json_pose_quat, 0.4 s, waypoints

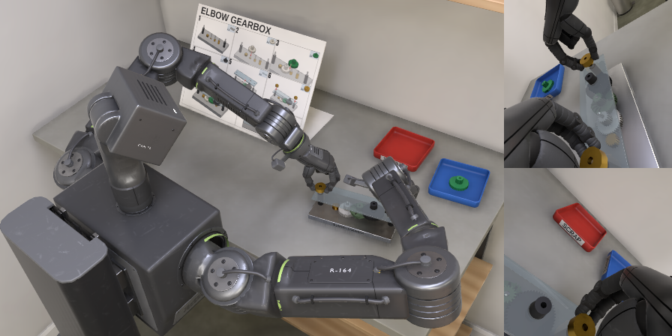R 515 -256 922, -1 0 -100, 99 12 -1, 18, tips 13 25 104, 21 55 105, 5 55 105, -8 34 49, -18 33 44. L 472 -89 922, -1 1 -100, -59 81 1, 18, tips 12 -24 104, 20 -54 105, 5 -55 104, -8 -34 49, -18 -34 44. Base. Camera -303 -671 1909, 51 52 -69, 66 -75 -8
{"right": {"position": [0.515, -0.256, 0.922], "rotation": [0.005, -0.661, -0.750, 0.006], "gripper": 0.018, "thumb": [0.013, 0.025, 0.104], "index": [0.021, 0.055, 0.105], "middle": [0.005, 0.055, 0.105], "ring": [-0.008, 0.034, 0.049], "little": [-0.018, 0.033, 0.044]}, "left": {"position": [0.472, -0.089, 0.922], "rotation": [0.003, 0.312, -0.950, -0.007], "gripper": 0.018, "thumb": [0.012, -0.024, 0.104], "index": [0.020, -0.054, 0.105], "middle": [0.005, -0.055, 0.104], "ring": [-0.008, -0.034, 0.049], "little": [-0.018, -0.034, 0.044]}, "base": [0.000, 0.000, 0.000]}

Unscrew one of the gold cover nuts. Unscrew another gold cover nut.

{"right": {"position": [0.516, -0.256, 0.922], "rotation": [0.002, -0.262, -0.965, -0.001], "gripper": 0.003, "thumb": [0.015, 0.045, 0.097], "index": [0.019, 0.044, 0.102], "middle": [0.005, 0.045, 0.101], "ring": [-0.008, 0.034, 0.048], "little": [-0.018, 0.034, 0.043]}, "left": {"position": [0.474, -0.090, 0.923], "rotation": [0.000, 0.704, -0.710, -0.002], "gripper": 0.003, "thumb": [0.014, -0.041, 0.098], "index": [0.019, -0.048, 0.103], "middle": [0.005, -0.047, 0.101], "ring": [-0.008, -0.035, 0.048], "little": [-0.018, -0.035, 0.043]}}
